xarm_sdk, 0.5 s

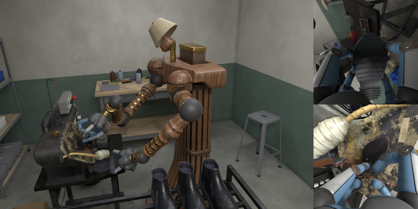R 692 312 1152, 71 12 -69, 63 -55 55, 11, tips 0 3 177, 34 0 132, 0 34 132, -34 0 132. L 512 264 946, 40 -78 -49, -59 19 -78, 97, tips 0 75 178, 42 -8 179, 5 -42 179, -73 5 179. Base. Camera 635 1615 1823, -26 -90 -36, -96 29 -4
right.set_servo_cartesian([692.4, 311.6, 1152.3, 141.3, -27.8, 69.6])
right.set_gripper_position(49)
right.move_thumb(0.0, 3.3, 176.7)
right.move_index(34.3, 0.1, 132.2)
right.move_middle(0.0, 34.1, 131.8)
right.move_ring(-34.1, 0.2, 132.1)
left.set_servo_cartesian([511.8, 264.0, 946.4, -121.9, -22.6, -139.6])
left.set_gripper_position(424)
left.move_thumb(0.0, 74.9, 178.2)
left.move_index(42.1, -8.2, 178.9)
left.move_middle(5.0, -42.1, 179.4)
left.move_ring(-72.8, 4.8, 179.0)
base.move(0.0, 0.0, 0.0)

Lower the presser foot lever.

right.set_servo_cartesian([683.4, 303.0, 1139.4, 141.4, -27.6, 69.5])
right.set_gripper_position(71)
right.move_thumb(0.0, -2.8, 180.3)
right.move_index(34.4, 0.2, 132.3)
right.move_middle(0.1, 34.2, 131.8)
right.move_ring(-33.8, 0.1, 132.6)
left.set_servo_cartesian([510.6, 264.7, 945.2, -122.6, -23.7, -138.6])
left.set_gripper_position(357)
left.move_thumb(2.0, 42.9, 173.0)
left.move_index(-0.8, 20.4, 153.0)
left.move_middle(-20.1, 3.9, 151.4)
left.move_ring(-36.1, -23.1, 168.7)
base.move(0.1, 0.0, 0.0)
